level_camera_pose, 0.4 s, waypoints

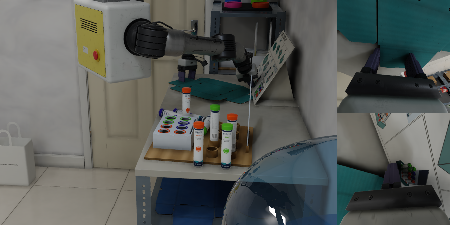R 398 635 2185, 40 82 41, 91 -30 -30, 0. L 90 652 2343, -7 100 -6, -72 -9 -69, 62. Base. Camera 1528, 0 34 94, 100 0 0
R599659796540582541591470470000 L523663836493600494428491431062 B500500500

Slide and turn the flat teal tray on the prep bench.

R603659795543580541590468470000 L520664832492599492430489429059
